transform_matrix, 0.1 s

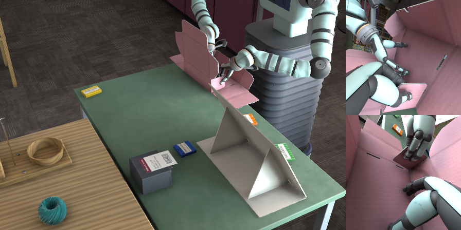R 432 -9 814, 1 0 -100, 59 81 1, 81, tips 13 -8 104, 18 87 105, 4 87 105. L 443 109 847, 39 -1 -92, -7 100 -4, 0, tips 11 -34 104, 17 -43 105, 5 -44 104. Base. Camera 1421 1503 1901, -37 -71 -59, -88 47 0
right matrix: -0.807 0.591 0.006 0.432 0.591 0.807 0.004 -0.009 -0.003 0.007 -1.000 0.814; gripper: 0.081; thumb: 0.013 -0.008 0.104; index: 0.018 0.087 0.105; middle: 0.004 0.087 0.105
left matrix: -0.919 -0.069 0.388 0.443 -0.079 0.997 -0.012 0.109 -0.386 -0.042 -0.922 0.847; gripper: 0.000; thumb: 0.011 -0.034 0.104; index: 0.017 -0.043 0.105; middle: 0.005 -0.044 0.104
base: 0.000 0.000 0.000

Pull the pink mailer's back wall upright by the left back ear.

right matrix: -0.806 0.591 -0.022 0.431 0.592 0.806 -0.030 -0.011 0.000 -0.037 -0.999 0.803; index: 0.018 0.086 0.106; middle: 0.001 0.092 0.106
left matrix: -0.905 -0.199 0.375 0.440 -0.201 0.979 0.034 0.103 -0.374 -0.044 -0.926 0.847; thumb: 0.018 -0.059 0.091; index: 0.016 -0.025 0.095; middle: 0.004 -0.037 0.101
